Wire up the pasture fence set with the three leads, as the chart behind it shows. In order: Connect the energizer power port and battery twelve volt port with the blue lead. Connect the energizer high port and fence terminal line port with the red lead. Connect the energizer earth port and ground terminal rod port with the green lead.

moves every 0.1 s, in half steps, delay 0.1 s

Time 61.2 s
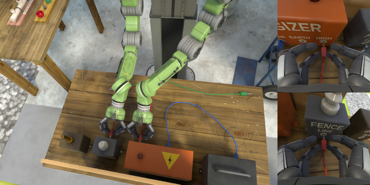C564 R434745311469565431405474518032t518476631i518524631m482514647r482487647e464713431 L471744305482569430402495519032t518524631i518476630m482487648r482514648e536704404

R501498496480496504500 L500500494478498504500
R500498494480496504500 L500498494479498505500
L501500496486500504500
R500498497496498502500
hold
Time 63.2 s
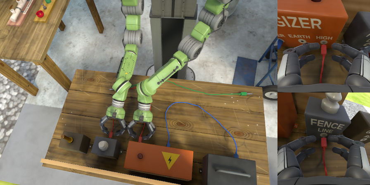C564 R433747311471554421405474517027t518475631i518518631m482530632r482470631e464716436 L471747304483556419402495518026t518525631i518483631m482470632r482530631e538709408

Rt500502500m500489500r500511500 Lt500498500m500511500r500489500
Rt500506500m500495500r500505500 Lt500494500m500506500r500495500
Rt500504500m500495500r500505500 Lt500496500m500505500r500495500
Rt500503500 Lt500497500
R500498503t500502498i500493497m500493497r500507497 Lt500498498i500507497m500508497r500493497
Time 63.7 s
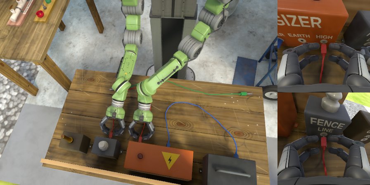C564 R433748311472554421405474517021t518480631i518518631m482519631r482481631e464716437 L471747304483556419402495518022t518520631i518482631m482481631r482519631e538709408

Rt500501500i500498500m500498500r500502500 Lt500499500i500502500m500503500r500498500
Rt500504500i500496500m500496500r500504500 Lt500496500i500504500m500505500r500496500
Ri500497501m500497501r500503501 Li500503501m500504501r500496501
Rt500504501i500496501m500496501r500504501 Lt500496500i500504500m500505500
Rt500504500i500496500m500496500r500504500 Lt500496500i500505500m500505500r500495500
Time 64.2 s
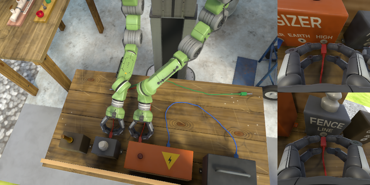C564 R433748311472554421405474517012t518485630i518512630m482514630r482487630e464716437 L471747304483556419402495518012t518515630i518487630m482488631r482513630e538709408

Rt500504500i500495500m500495500r500505500 Lt500496500i500505500m500505500r500495500
Rt500504500i500495500m500495500r500505500 Lt500496500i500505500m500505500r500495500
Rt500504500i500495500m500495500r500505500 Lt500496500i500505500m500501500r500501500
Rt500504500i500495500m500501500r500500499 Lt500496500i500505500m500500499r500501499
Rt500504500i500495500m500501499r500500499 Lt500496500i500505500
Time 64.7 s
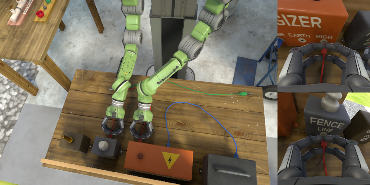C564 R433748311472554421405474517000t518491631i518506631m482510632r482491632e464716437 L471747305483556419402495518000t518509631i518494630m482491632r482511631e538709408

Rt500505500i500495500 Lt500495500i500505500
Rt500505499i500495499 Lt500495499
Rt500506499 Lt500494499
R501498499t500507498 L500498497t500494498
R501498493t500504496i500493495m500496498r500504498 L500498492t500493498
R499498483t500511491i500482487m500485492r500514492 L498498485t500492493i500513491m500510495r500490495
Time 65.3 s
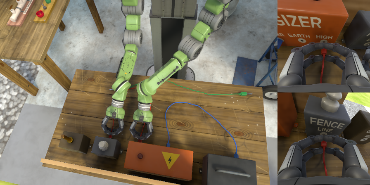C564 R433748311471554421405474517000t518494633i518506633m482511631r482490631e464716437 L471747304483556419402495518000t518506633i518495633m482491630r482511630e538709408

R497498476t500517485i500473477m500477484r500523484 L497500476t500486488i500524482m500519488r500481488
R496498472500500500500t500521482i500469472m500472478r500528478 L496498469t500480481i500531471m500527479r500473479
R496498469t500520483m500472479 L494500465i500531472r500472480
R496500472 L496500469t500481483
R496498475r500528479 L496498475r500473481
